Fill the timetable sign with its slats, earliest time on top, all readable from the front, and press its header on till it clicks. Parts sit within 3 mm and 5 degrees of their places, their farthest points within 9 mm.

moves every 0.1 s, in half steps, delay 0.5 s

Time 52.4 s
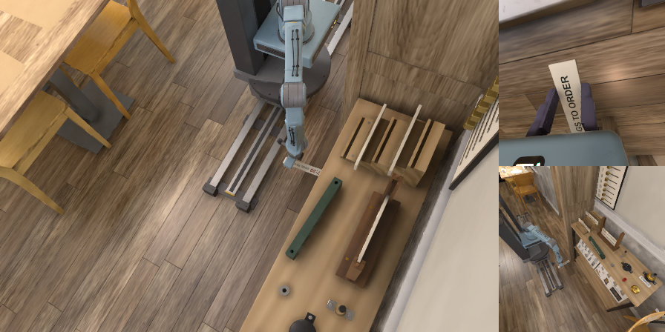C566 R485979456488599503546503589035e493847468

R506424466473482483500
R505424468473484483500
R509424469471486483500
R511424472471486485500
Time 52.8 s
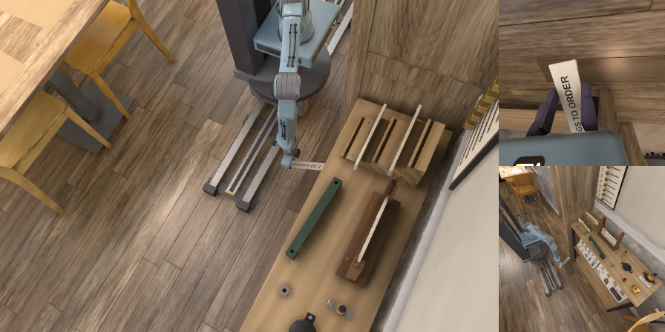C566 R485962447506599485535512593035e488831468

R510424474470484487500
R512424476468484488500
R515426479467486490500
R519430482467488490500
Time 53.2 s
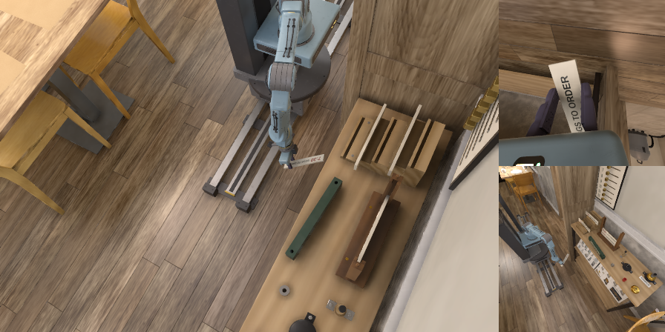C566 R486945439522592468525527593035e484818470

R518430484467488492500
R520430486466488494500
R521432490466488494500
R522434493466488494500
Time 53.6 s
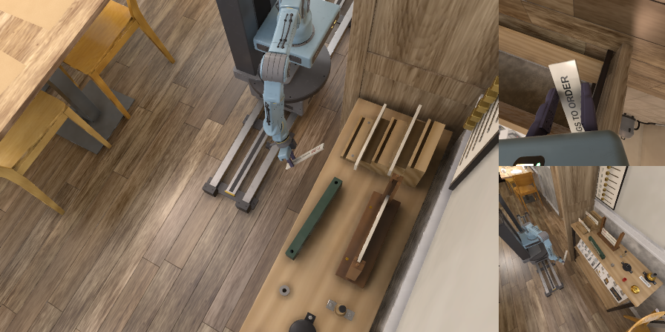C566 R489928433535580451518546587035e479807473

R524434495466488496500
R524436495466490498500
R525438500465492500500
R528440502465492500500
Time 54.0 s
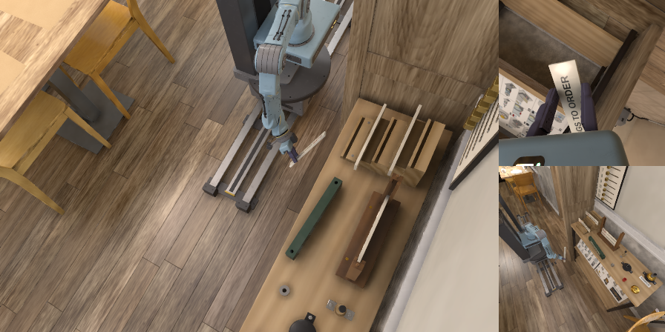C566 R493913430545563436513566574035e476800476

R530440505465492500500
R529442509465492502500
R530444511464492504500
R530444511464492504500
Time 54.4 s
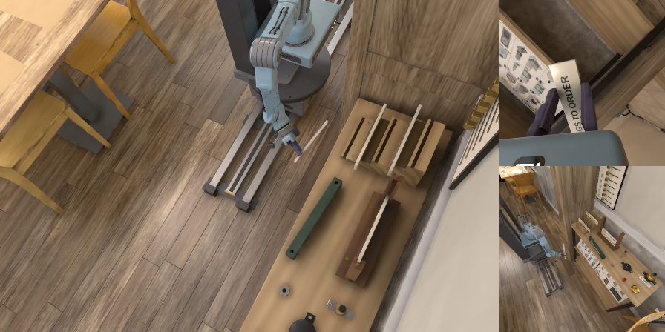C566 R498898428552544427509583556035e473794479

R528450513469494503500
R525456514470496503500
R522464511475496502500
R517474508483496502500
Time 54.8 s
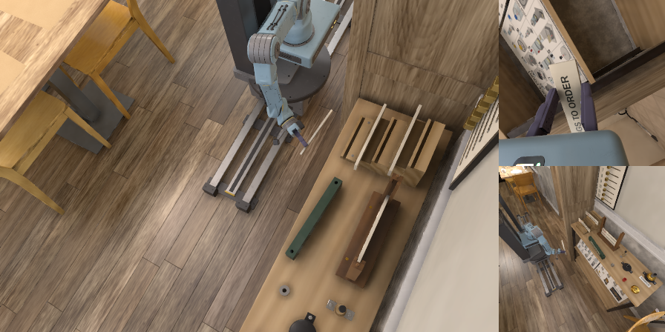C566 R504885430556524421505594532035e471791481

R507486506491498502500
hold
R500500500
hold
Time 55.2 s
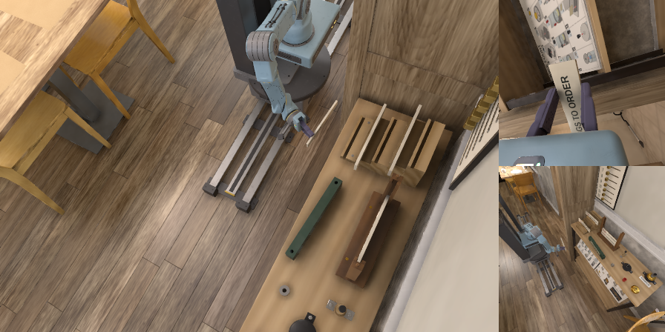C566 R510874432559506420501600508035e470790482

hold
R500498500
R500492500e500492500
R500484500e498484500
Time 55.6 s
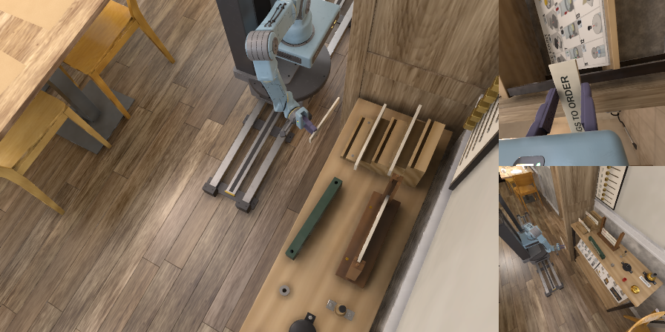C566 R512870434560500420500600500035e470789482

R500476500e498478500
R500472500e500472498
R500466500e500466498
R500462500e500462500
R500454500e501456502
R500448500e501450504
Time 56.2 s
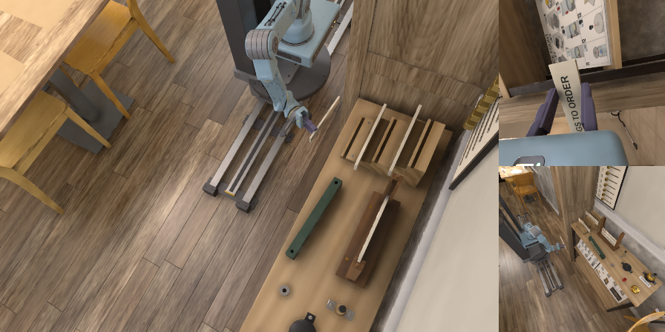C566 R512868434560500420500600500035e470787483

R500450500e501452502
R500454500e500454500
R500456500e500458500
R500454500e500456502
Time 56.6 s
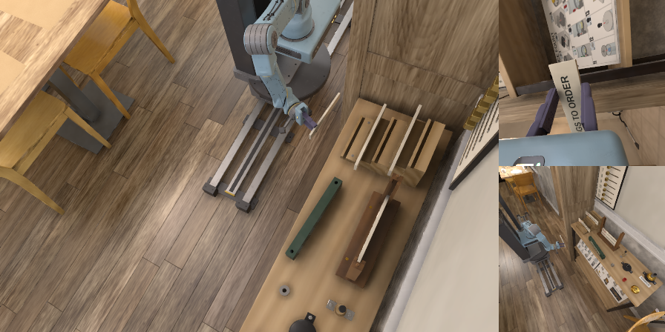C566 R512860434560500420500600500035e470780482

R500460500e500460500
R500462500e500462500
R500462500e500462500
R500462500e500462500
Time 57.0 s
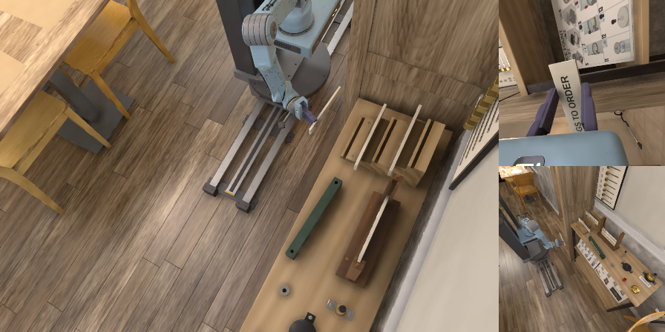C566 R512850434560500420500600500035e470769483

R500464500e500464498
R500458500e500460500
R500458500e500460500
R500456500e500458500
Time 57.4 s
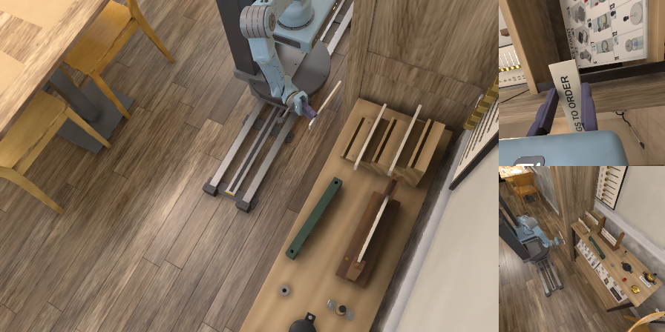C566 R512840434560500420500600500035e470759483

R500460500e500460498
R500456500e500458500
R500458498e500460500
R500456500e500458502
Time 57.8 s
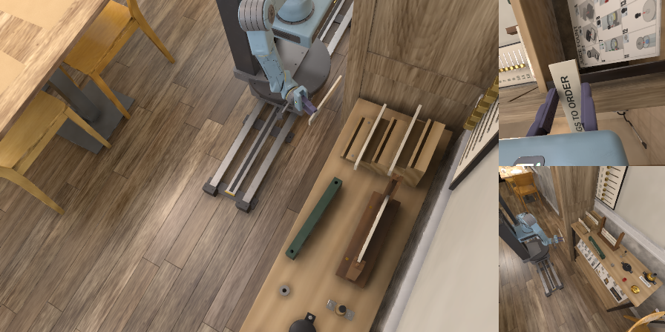C566 R512832434560500420500600500035e470751483

R500462500e498462500
R500460500e500460500
R500460500e500460500
R500460500e500460500
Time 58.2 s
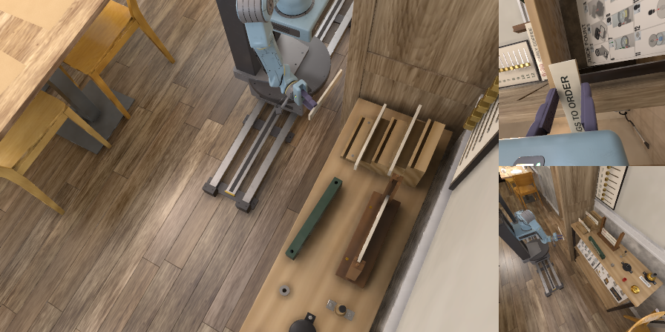C566 R512822434560500420500600500035e470741483

R500462500e500464498
R500458500e500460500
R500460500e500460500
R500460500e500460500
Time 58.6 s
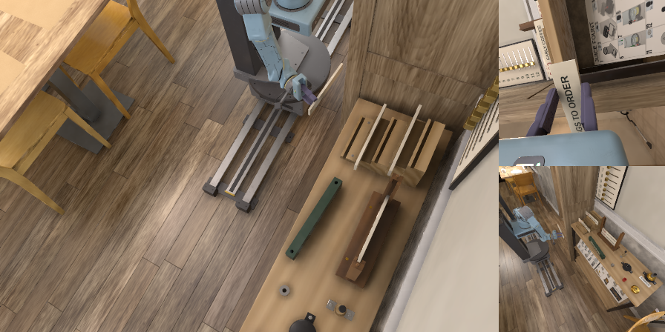C566 R512813433560500420500600500035e470732483

R500458500e500458500
R500458500e500460500
R500460500e500460500
R500460500e500462500
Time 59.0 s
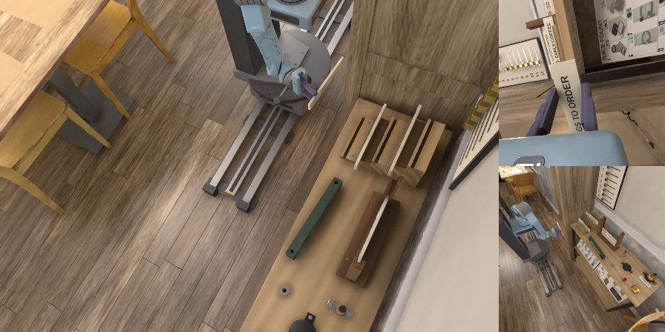C566 R512804433560500420500600500035e470723483

R500462500e500462500
R500460500e500462500
R500460500e500460500
R500460500e500460500
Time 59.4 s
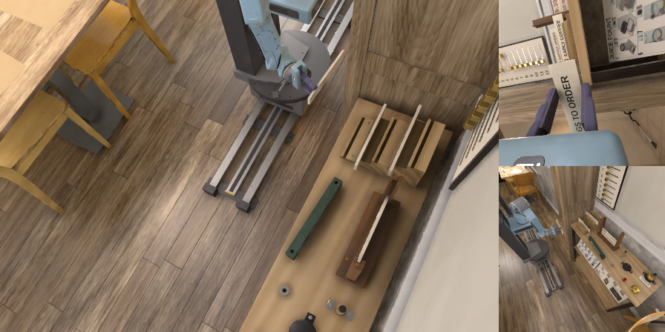C566 R512795433560500420500600500035e470714483

R500462500e500462500
R500462500e500464500
R500462500e500464500
R500464500e499466498
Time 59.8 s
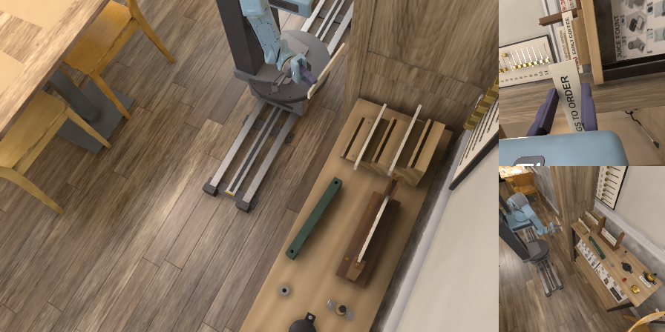C566 R512787433560500420500600500035e470706483

R500470500e497470493
R500476500e497478495
R500484500e500484498
R500490500e500490500
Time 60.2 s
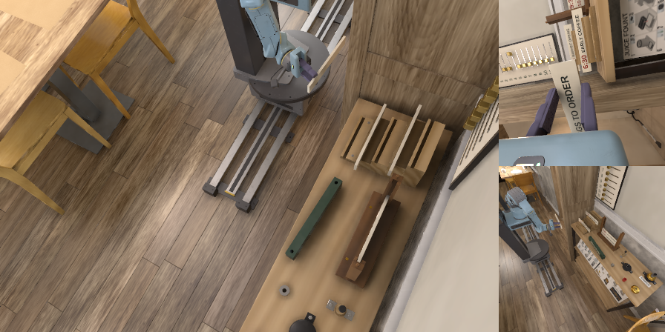C566 R512778433560500420500600500035e470697483

hold
hold
hold
B500498500
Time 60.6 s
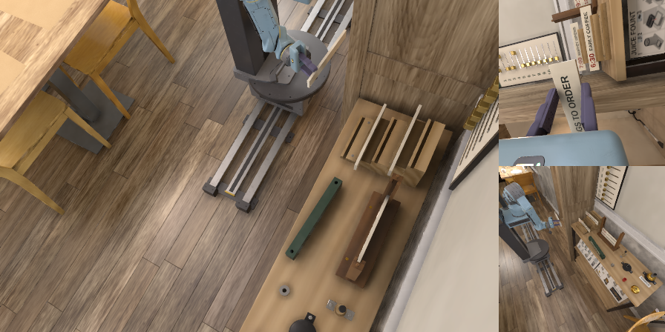C566 R512771433560500420500600500035e470690482

B500492500
B500485500
B500477500
B500470500
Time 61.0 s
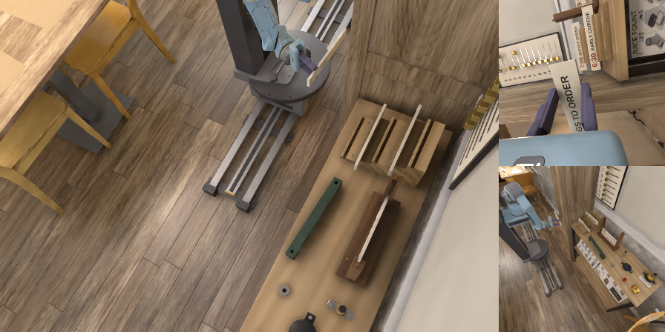C566 R512770433560500420500600500035e470689482

B500463500
B500456500
B500450500
B500446500
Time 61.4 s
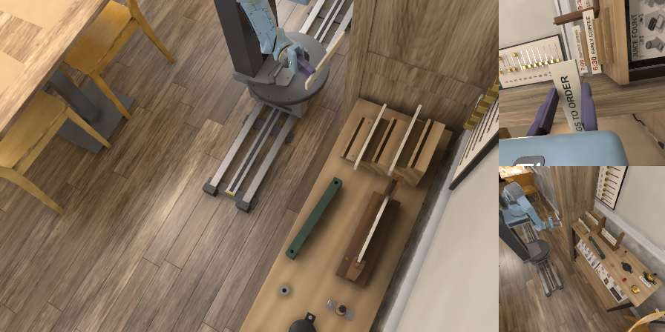C566 R510770430560500420500600500035e468689479

B500442500
B500438501
B500436501
B500433500
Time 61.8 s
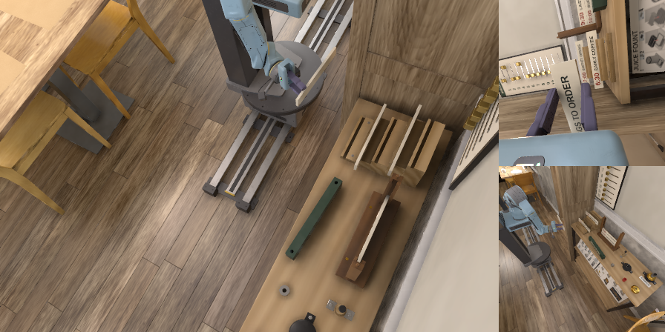C566 R502770414560500420500600500035e461689466

B500432500
B500432500
B500433500
B500434500
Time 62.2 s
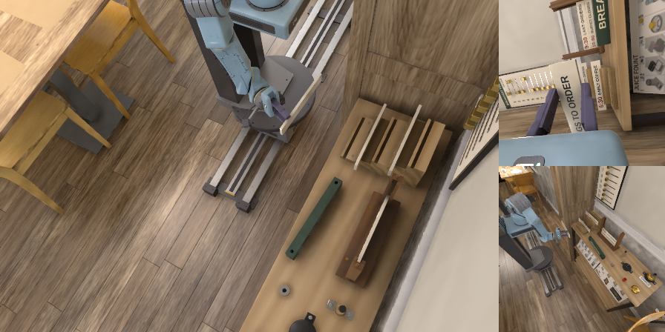C566 R490770391560500420500600500035e449689443

B500436500
B500438500
B500442500
B500448501
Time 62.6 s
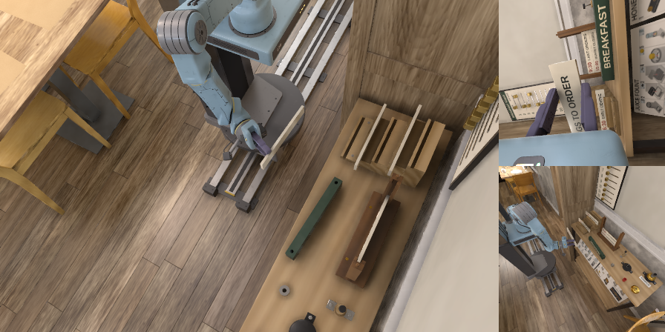C566 R476770365560500420500600500035e435689417

B500453501
B499458500
B499464500
B501472500
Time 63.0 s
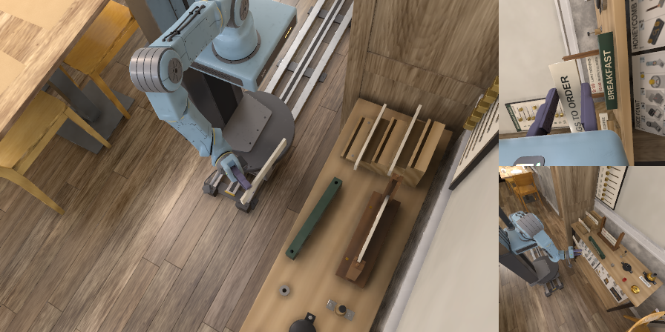C566 R462770340560500420500600500035e421689392

B501479500
B499487500
B499494500
hold
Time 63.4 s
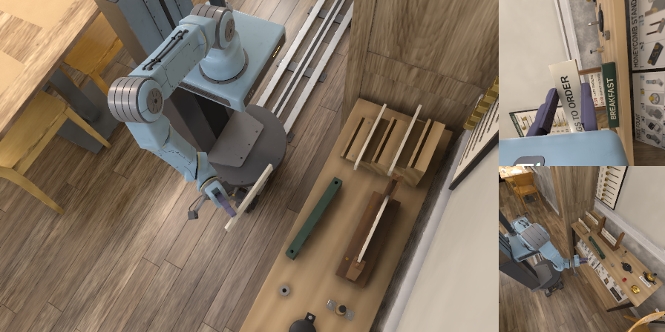C566 R453770323561500420500600500035e411689373

hold
hold
hold
R514502493
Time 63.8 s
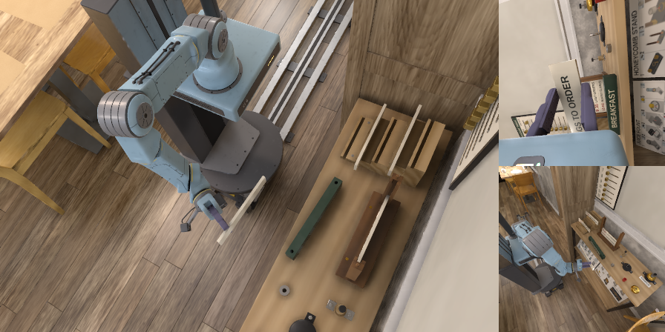C566 R449770315561500420500600500035e406689364

R530504484
R549508474
R561510467
R570510463
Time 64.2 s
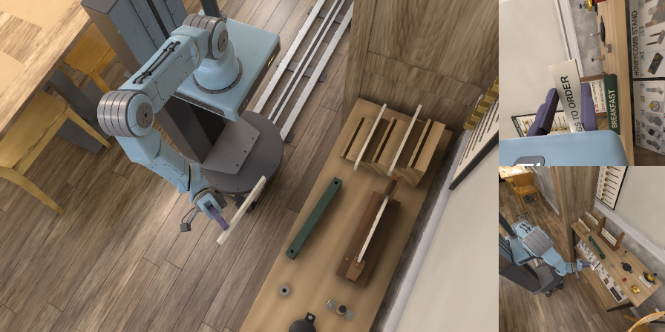C566 R449770315561500420500600500035e406689364

R572510463
R574512464500500498500
R570514463
R563514467
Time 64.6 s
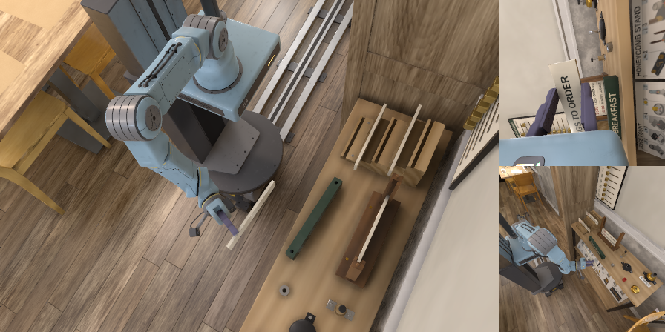C566 R457771311561500420500600500035e411691362

R556516472
R542514479
R528512484
R514506491
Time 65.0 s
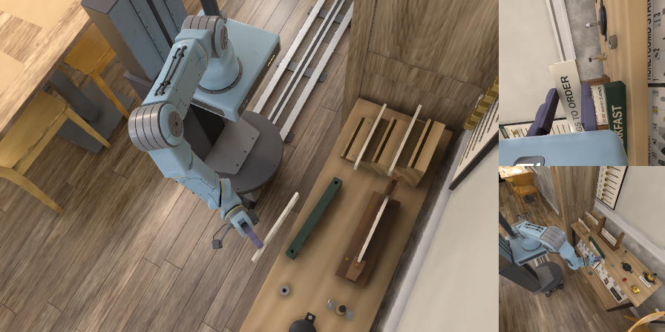C566 R473774303561500421500600500035e422695358

hold
hold
hold
hold
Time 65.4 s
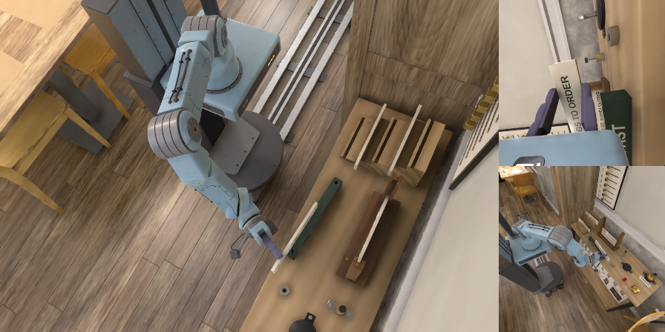C566 R484777297561500421500600500035e431700355

hold
R500498502
hold
hold
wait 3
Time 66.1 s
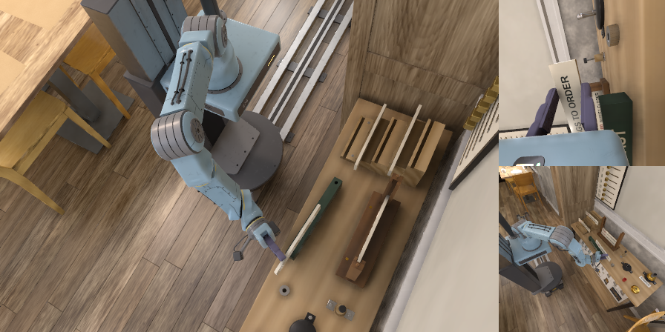C566 R485778296561500421500600500035e433701355

hold
R500508498
R500518498
R499520498
R499516498498500500500
hold
R500504500
hold
